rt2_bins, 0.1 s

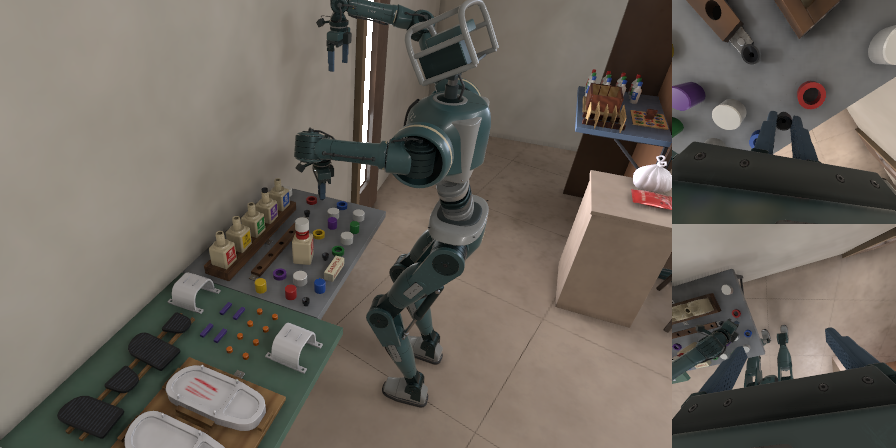R 505 -237 463, 0 0 -100, 0 -100 0, 110. L 448 26 54, 0 0 -100, 62 -78 0, 20. Base. Camera -225 1368 985, 34 -74 -58, -91 -42 1

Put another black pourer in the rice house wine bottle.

0 128 128 128 128 128 128 0 139 138 143 128 128 128 254 128 128 128
